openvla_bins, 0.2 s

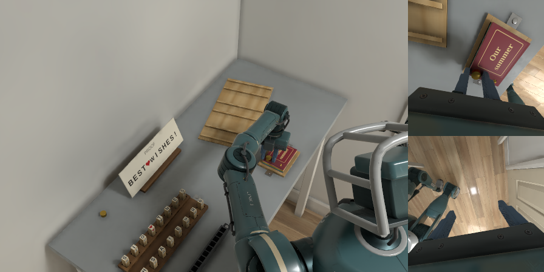R 579 107 1301, 0 69 72, 56 -60 57, 95. L 224 72 1476, 0 70 72, 93 26 -25, 28. Base. Camera 1155, 0 -69 -72

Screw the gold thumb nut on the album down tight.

128 128 128 128 128 128 221 128 128 128 128 120 119 64 128 128 128
